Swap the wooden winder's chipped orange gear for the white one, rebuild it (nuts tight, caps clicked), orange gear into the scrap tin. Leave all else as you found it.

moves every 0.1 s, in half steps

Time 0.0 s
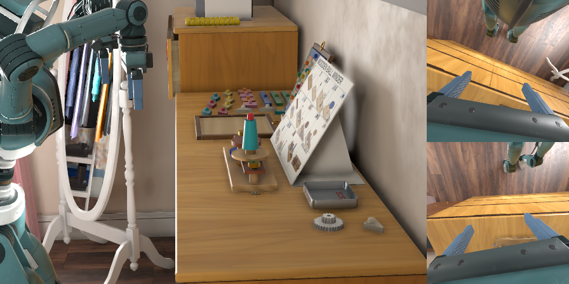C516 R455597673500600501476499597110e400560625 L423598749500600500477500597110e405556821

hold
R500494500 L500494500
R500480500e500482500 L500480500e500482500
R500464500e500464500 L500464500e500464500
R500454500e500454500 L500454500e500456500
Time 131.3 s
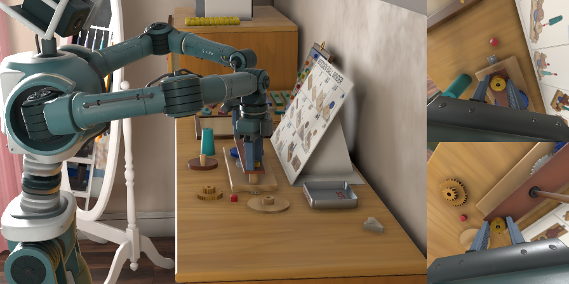C516 R527639677500600500536500593037e487579614 L524639747500600500588500453037e462575790

R500500500498390501500 L500500500500390500500
R500500500499390503500 L500500500500390500500
R500502500499390503500 L500500500500390500500e500484493
R500500500498390501500 L500500500500390500500
R500498500498396501500 L499498498500396500500
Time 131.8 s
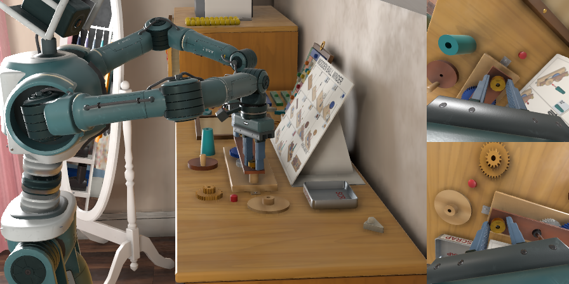C516 R527639677500600500438500579037e487581614 L524639747500600500586500551037e462571788

R500500500500434500500 L500500500500436500500
L500500500500476500500
hold
R500500500500500500463 L500500500500500500463
hold
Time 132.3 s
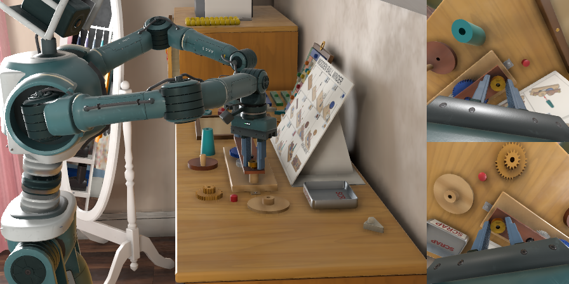C516 R527639677500600500424500565030e487582613 L524639747500600500574500567031e462570788

hold
hold
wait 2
R500500500500548500500 L500500500500548500500
R500500500500594500500e498486504 L500500500500594500500
R500500500502608499500 L500500500500608500500
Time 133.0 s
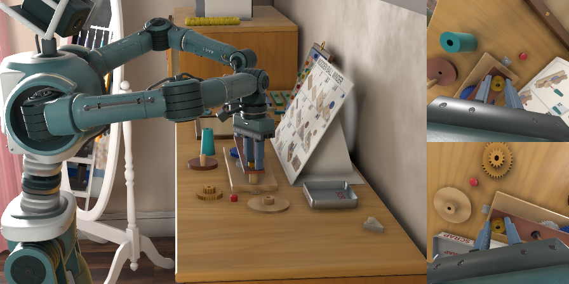C516 R527639677500600500450500587029e487580614 L524639747500600500592500538029e462571788

R500500500501610497500 L500500500501610502500
R500500500501610497500 L500500500501610502500
R500500500501612497500 L499500498501612502500e501506502
R502500499501610497500 L497500499499610503500
R502500499501610497500 L497500499499610503500
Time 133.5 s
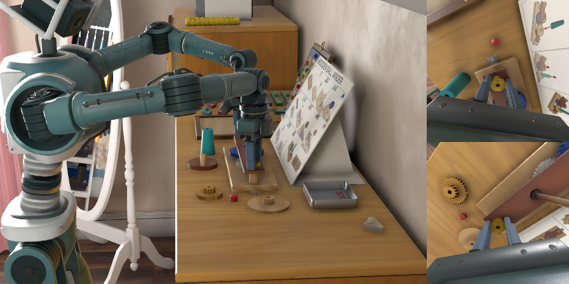C516 R527639677500600500550500587029e487578614 L524639747501600500580499439029e462574790

R502500499501612497500 L498500501501612502500
R502500499501612497500e497484502 L498500501501612502500
R502500499502612496500 L498500501501612502500
R502500499502612496500 L498500501501612502500
R502500499501612497500 L498502501501610502500e502504499
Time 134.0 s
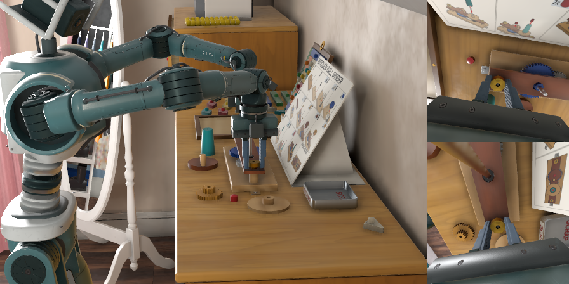C516 R527639677499600500600501500029e486575615 L524639747501600499487500401029e462578791

R501500497501612497500 L497502502501612502500
R501500497501612497500e497482502 L497502502501612502500
R501500497500610496500 L497502502501610502500
R501500497498612497500 L498502504501612502500
R501500497499612498500 L498502504501612502500
